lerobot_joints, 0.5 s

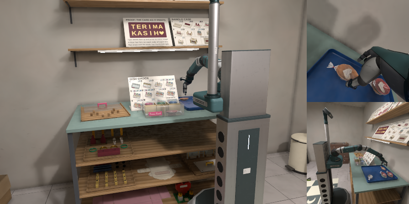R joints 5 70 45 26 10, 858 -55 79, 3 10 -99, 97 -23 1, 51, tips 16 1 124, 16 92 125, 6 43 74. Torso joints 645. Base. Camera -1102 785 466, 94 -25 -22, -26 -96 -3
{"j1.pos": 5.5, "j2.pos": 70.3, "j3.pos": 45.0, "j4.pos": 26.1, "j5.pos": 9.7, "grip.pos": 53, "thumb_x.pos": 15.6, "thumb_y.pos": 1.4, "thumb_z.pos": 124.3, "index_x.pos": 15.6, "index_y.pos": 91.8, "index_z.pos": 125.2, "middle_x.pos": 6.3, "middle_y.pos": 43.5, "middle_z.pos": 74.2, "t1.pos": 644.8, "forward.pos": 0.0, "left.pos": 0.0, "turn_left.pos": 0.0}

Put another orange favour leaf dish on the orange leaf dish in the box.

{"j1.pos": 4.2, "j2.pos": 70.4, "j3.pos": 45.5, "j4.pos": 24.5, "j5.pos": -4.6, "grip.pos": 53, "thumb_x.pos": 15.5, "thumb_y.pos": 1.6, "thumb_z.pos": 124.3, "index_x.pos": 15.7, "index_y.pos": 92.0, "index_z.pos": 125.2, "middle_x.pos": 6.3, "middle_y.pos": 43.5, "middle_z.pos": 73.5, "t1.pos": 644.8, "forward.pos": 0.2, "left.pos": 0.0, "turn_left.pos": 0.0}
